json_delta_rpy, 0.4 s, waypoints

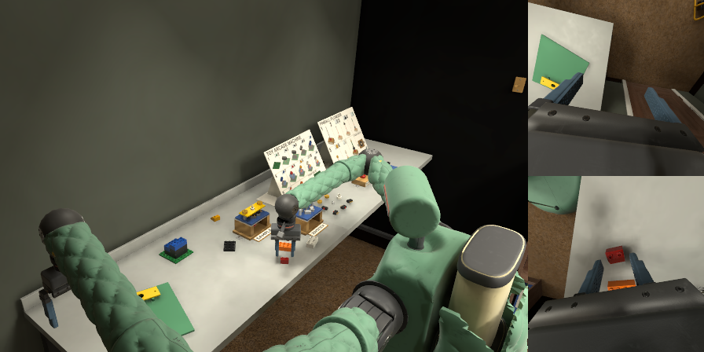R 563 -97 41, 0 -1 -100, 80 60 0, 48. L 563 696 317, 0 0 -100, 0 100 0, 110. Base. Camera -234 1013 1009, 57 -70 -43, -77 -64 2

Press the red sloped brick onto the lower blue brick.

{"right": {"position": {"x": -0.4, "y": -0.4, "z": -21.7}}, "left": {"position": {"x": 0.5, "y": 0.0, "z": -0.2}, "rotation": {"roll": 0.1, "pitch": 0.0, "yaw": 0.0}}, "base": {"forward": -0.2, "left": 0.7, "turn_left": 0.0}}
